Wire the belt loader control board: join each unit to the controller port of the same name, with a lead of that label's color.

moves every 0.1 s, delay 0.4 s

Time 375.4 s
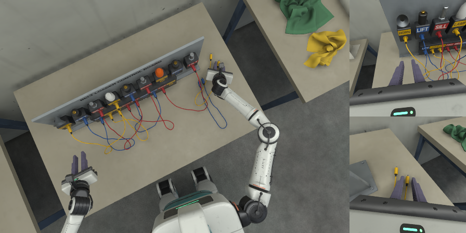C583 R561817361514571569598500480027e597745259 L393762236468570563589500546026e388737127

R501500500500500500474
hold
hold
hold
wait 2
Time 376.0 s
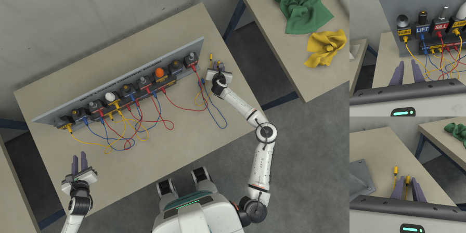C583 R562818362514571569598500480027e596746259 L393763236468570563589500546026e388737127

hold
hold
R498488493
R497474486
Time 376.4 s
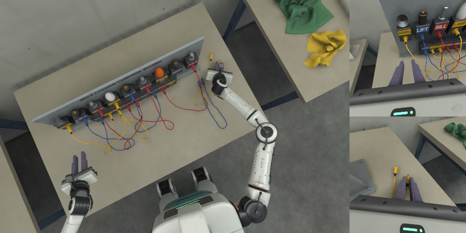C583 R562818362514571569598500480013e596746259 L393763236468570563589500546026e388737127

R499464481500499500500e519477494
R502461478500498500500
R505458474499496500500
R508455472499494500500
R510454472500493500500
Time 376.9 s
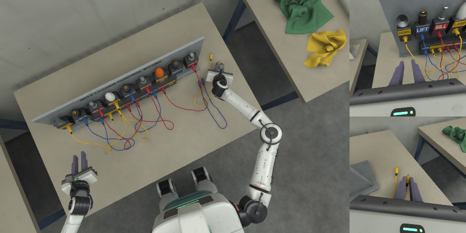C583 R561808356513571570598500481013e602740257 L393763236468570563589500546026e388737127

R510455472500493500500
R509455472499493500500
R506456471499493500500e525487478
R495460469499492500500
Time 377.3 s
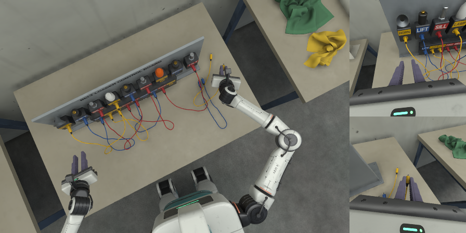C583 R565787343507570571600500491013e617732250 L393762236468570563589500546026e388737127

R481467467499491500500
R466480469500491500500
R455491472500492500500
R450497475499493500500e480488513
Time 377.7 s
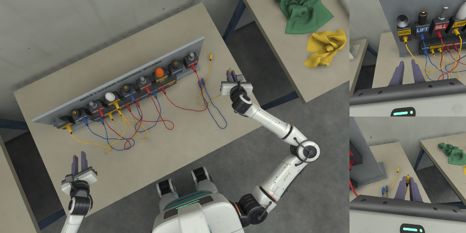C583 R566771332499571571600500500013e627727241 L393762236468570563589500546026e388736127

R450499476499493500500e478486513
R450500476500493500500e475488514
R450501476500493500500e473489514
R449502477500492500500
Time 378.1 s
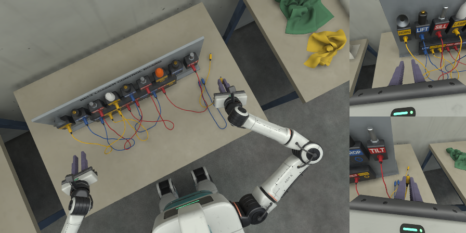C583 R548765319491571570599500512013e623724243 L393763236468570563589500546026e388737127

R450505479500492500500
R453516485500492500500
R457527494500491501500
R467539505499491501500e482515512
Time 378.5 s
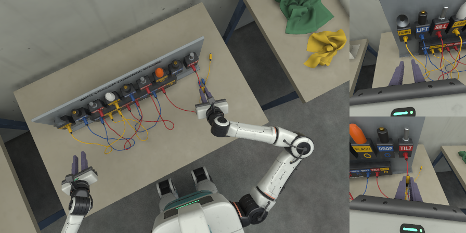C583 R526765308484571569597500523013e611719249 L393763236468570563589500546026e388737127

R478545514500492501500e490518509
R485548518500492501500
R487547519500493500500
R488538519500495500500
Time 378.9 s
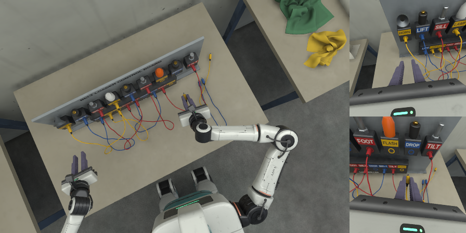C583 R508776305476571566594500535013e599722255 L393762236468570563589500546026e388736127

R490527519501496500500
R491515519
R493508517
R496503511
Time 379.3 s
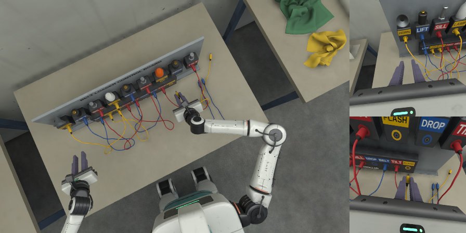C583 R501795313469571563590500544013e595732258 L393763236468570563589500546026e388737127

hold
hold
hold
R498500504
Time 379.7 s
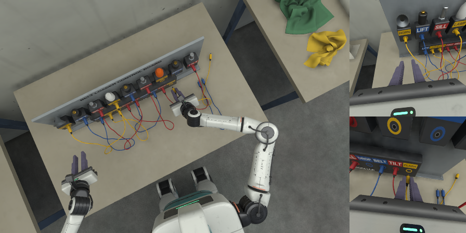C583 R498800319468571563589500545013e591735260 L393763236468570563589500546026e388737127

R496500508e493497501
R495500509
R496500509
R496500509
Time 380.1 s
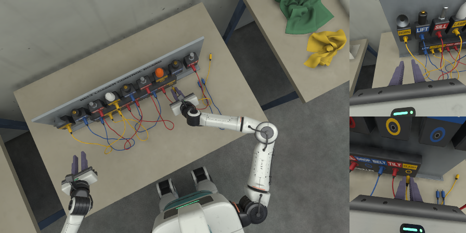C583 R498800320468571563589500545013e590735260 L393762236468570563589500546026e388737127

R495500510
R495500511
R495500512501500501500
hold
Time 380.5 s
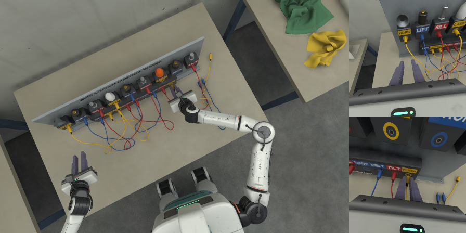C583 R496800323468571562589500545013e588734260 L393762236468570563589500546026e388737127

R497500509
R499500504
R501500500
hold
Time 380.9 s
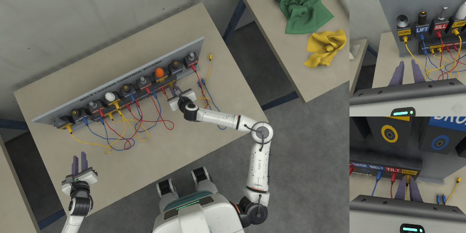C583 R496800324469572562589500545013e586735260 L393762236468570563589500546026e388737127

R500499500
hold
hold
R499499503
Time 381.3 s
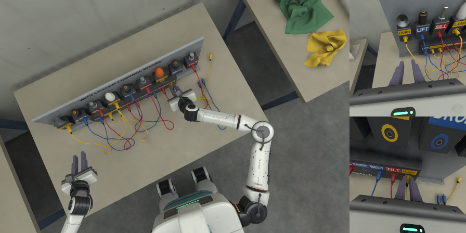C583 R496800324468571563589500546013e587735260 L393763236468570563589500546026e388737127

R497499506
R496500508
R496500510
R496500511
hold
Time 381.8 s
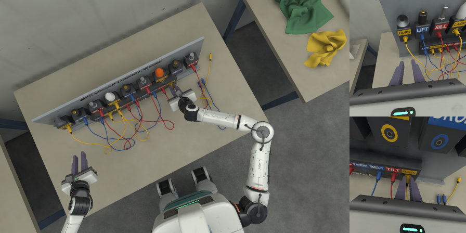C583 R496800324468572562589500545013e587735260 L393762236468570563589500546026e388737127

hold
R498500505
R501499500
R501499499
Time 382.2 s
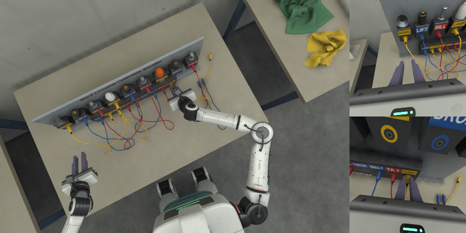C583 R496800324469572561589500545013e586735260 L393762236468570563589500546026e388737127

hold
hold
hold
R500499499500500500514
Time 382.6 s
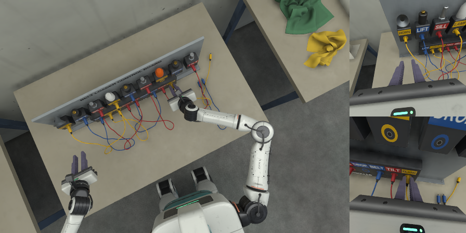C583 R496800324468571562589500545013e587735260 L393763236468570563589500546026e388737127

hold
hold
hold
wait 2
R501499499
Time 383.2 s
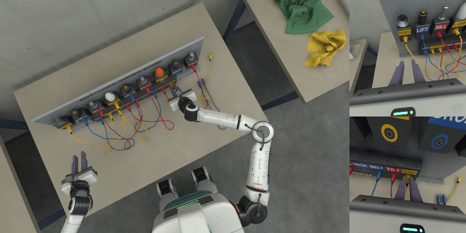C583 R496800324468571562589500545017e587735260 L393763236468570563589500546026e388737127

R505492491
R509483482e514487496
R513473476e520481493
R515467473e520481492
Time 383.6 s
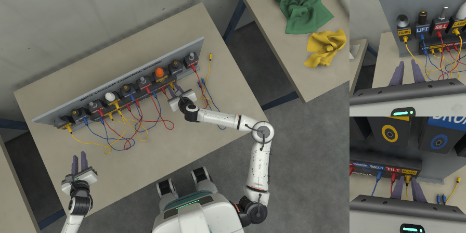C583 R496800324468571563589500545027e588735260 L393763236468570563589500546026e388737127

R516462474500501500500e521479490
R516458475
R520458477
R525460482
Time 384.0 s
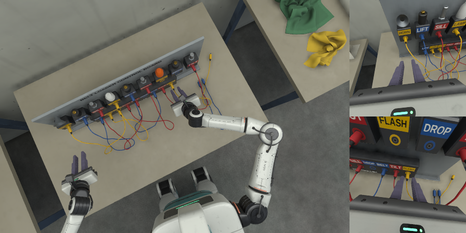C583 R502787313468571563589500545027e596728258 L393762236468570563589500546026e388737127

R535469493
R543478504
R547489514e535505480
R547497520500501500500
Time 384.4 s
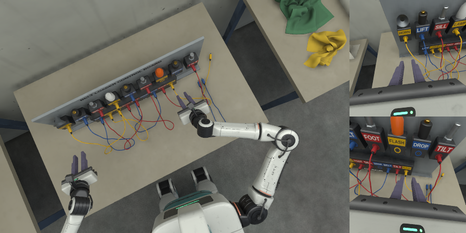C583 R510771305468570563589500545027e606721252 L393763236468570563589500546026e388737127

R545508523
R541518523
R530531521
R519542518500501499500
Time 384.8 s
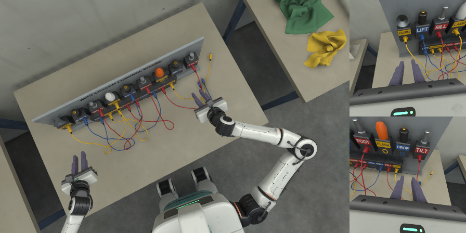C583 R530765310468570563590500544027e622723244 L393762236468570563589500546026e388737126

R510548514e501514502
R505550511500501500500e498511504
R502549510
R501546509
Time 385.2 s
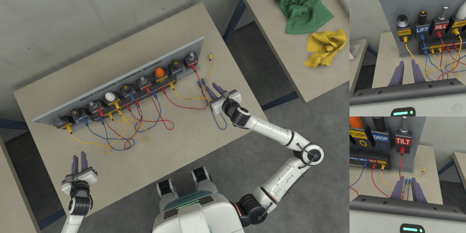C583 R544780320469571563590500544027e630731240 L393763236468570563589500546026e388737126

R501536506
R501524504
R501511502
R500503501
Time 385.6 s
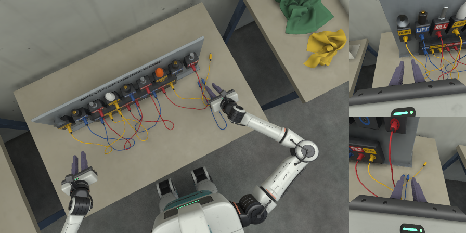C583 R544799324470571563590500543027e628737242 L393762236468570563589500546026e388736127

hold
hold
R500500500500500500492
hold
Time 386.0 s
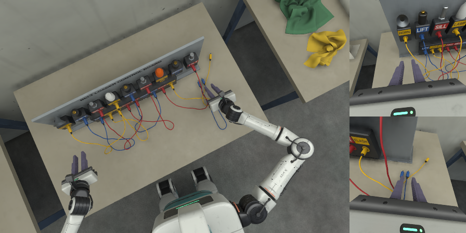C583 R545806325470571564590500543027e627739243 L393762236468570563589500546026e388736127

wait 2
R499501501
R496505507500501500500
R493509515500502500500
R491513519500503500500e482502514
